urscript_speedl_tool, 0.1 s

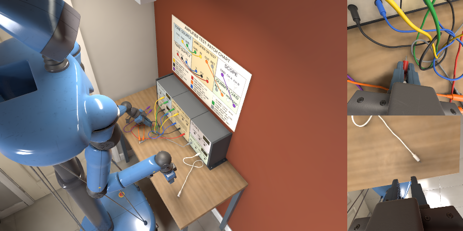R -21 1167 597, 12 99 7, 52 0 -86, 26. L -167 1291 1083, 65 76 -1, -1 0 -100, 11. Base. Camera 1318, 0 74 67, 100 0 0

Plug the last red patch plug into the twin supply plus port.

speedl(in_tool([0.000, 0.000, 0.000, 0.00, 0.00, 0.00]), a=5) # right
rq_move(185) # right
speedl(in_tool([-0.012, -0.119, -0.111, 0.42, 0.01, -0.51]), a=5) # left
rq_move(255) # left
set_base([0.000, 0.000, 0.00])
